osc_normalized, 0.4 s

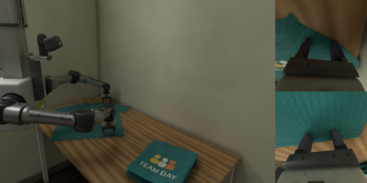R 506 84 15, 0 0 -100, 99 11 0, 60. L 433 696 15, 0 0 -100, 99 12 0, 60. Base. Camera 617 -1096 690, 7 95 -29, 100 -6 3

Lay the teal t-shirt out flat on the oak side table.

[0.001, 0.000, -0.002, 0.000, 0.000, 0.000, -0.13, 0.003, 0.003, 0.000, -0.003, 0.002, 0.000, -0.13, 0.000, 0.000, 0.000]
